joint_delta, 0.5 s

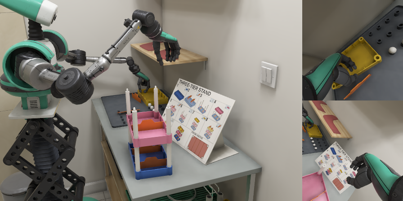R joints 78 53 -40 89 87 -82 -10, 552 -246 443, 12 11 -99, 75 64 16, 29, tips 15 25 124, 21 69 125, 4 69 125, -12 70 122, -28 72 109. L joints 41 61 -40 69 65 -56 7, 539 493 78, -15 -2 -99, -98 -12 15, 13, tips 15 -33 124, 24 -61 125, 6 -61 125, -10 -40 66, -22 -39 59. Torso joints 325. Base. Camera 332 -1375 694, 13 93 -34, 99 -15 -4

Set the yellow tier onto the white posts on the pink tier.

R500500500500500500500501t500500500i500500500m500500500r500500500l500500500 L477481497477493544494501t500500500i500499500m500500500r500500500l500500500
